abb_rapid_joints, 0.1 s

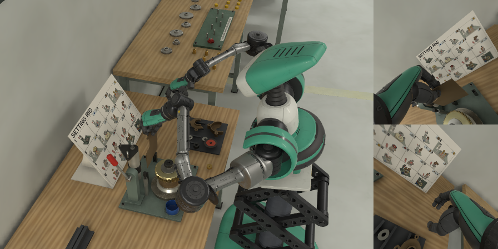R joints 105 68 -92 126 59 -72 64, 505 -200 151, 0 0 -100, 100 -1 0, 41, tips 15 19 124, 24 75 125, 7 75 125, -10 40 66, -22 39 60. L joints 97 52 -65 125 57 -95 68, 510 138 264, 12 0 -99, -99 -6 -12, 0, tips 14 -39 124, 24 -50 126, 5 -52 125, -10 -43 56, -22 -42 51. Torso joints 184. Base. Camera 88 1183 1321, 19 -71 -67, -96 -27 1
T_ROB_R: MoveAbsJ [105.4,67.7,-92.1,126.4,59.5,-72.3,64.3], vmax, fine, tool0;
T_ROB_R: g_MoveTo 40.7;
T_ROB_R: Set_thumb [15.1,19.1,124.3];
T_ROB_R: Set_index [24.1,74.8,125.3];
T_ROB_R: Set_middle [6.6,74.8,125.3];
T_ROB_R: Set_ring [-9.9,40.0,66.1];
T_ROB_R: Set_little [-21.5,39.2,59.6];
T_ROB_L: MoveAbsJ [96.7,51.9,-64.6,124.8,57.5,-95.2,67.9], vmax, fine, tool0;
T_ROB_L: g_MoveTo 0.0;
T_ROB_L: Set_thumb [14.1,-38.7,124.3];
T_ROB_L: Set_index [23.9,-50.4,125.7];
T_ROB_L: Set_middle [5.3,-52.0,125.1];
T_ROB_L: Set_ring [-10.0,-42.5,56.1];
T_ROB_L: Set_little [-21.9,-42.0,50.9];
Set_torso [184.3];
Set_base [0.0,0.0,0.0];

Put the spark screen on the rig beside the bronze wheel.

T_ROB_R: MoveAbsJ [105.6,67.7,-91.9,126.6,59.6,-72.5,64.4], vmax, fine, tool0;
T_ROB_R: g_MoveTo 40.6;
T_ROB_R: Set_thumb [14.5,18.6,124.5];
T_ROB_R: Set_index [24.0,75.6,125.3];
T_ROB_R: Set_middle [6.6,75.4,125.2];
T_ROB_R: Set_ring [-9.9,40.1,65.9];
T_ROB_R: Set_little [-21.1,39.2,59.3];
T_ROB_L: MoveAbsJ [93.9,48.4,-69.4,122.9,50.7,-92.1,71.2], vmax, fine, tool0;
T_ROB_L: Set_thumb [17.8,-60.6,115.8];
T_ROB_L: Set_index [20.5,-38.8,120.9];
T_ROB_L: Set_middle [5.1,-42.8,120.1];
T_ROB_L: Set_ring [-10.1,-42.7,56.0];
T_ROB_L: Set_little [-21.6,-42.0,50.8];
Set_torso [183.2];
